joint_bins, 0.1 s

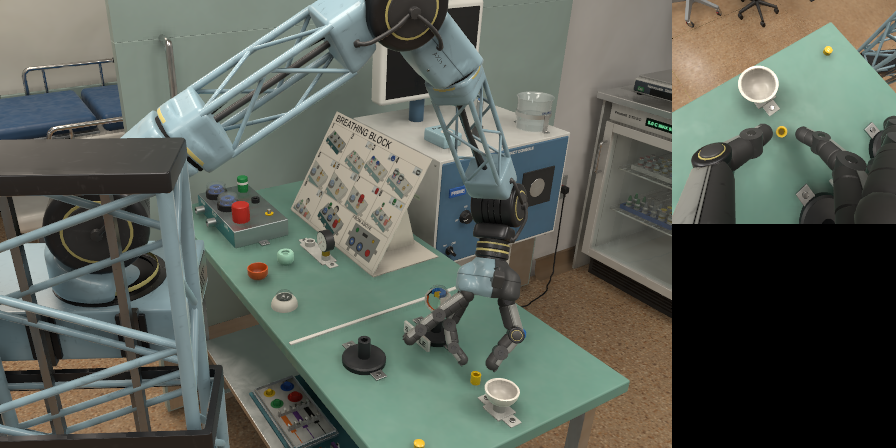R joints 78 53 11 99 -40 59 -118, 155 -589 54, -51 18 -84, 22 97 8, 30, tips 0 -28 176, 30 125 157, 0 26 178, -30 125 157. Torso joints 618. Base. Camera -779 -287 790, 89 -4 -45, -5 -100 0

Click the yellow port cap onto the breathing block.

128 129 128 127 128 128 128 52 128 128 128 128 128 128 128 128 128 128 128 128 128 128 128 128
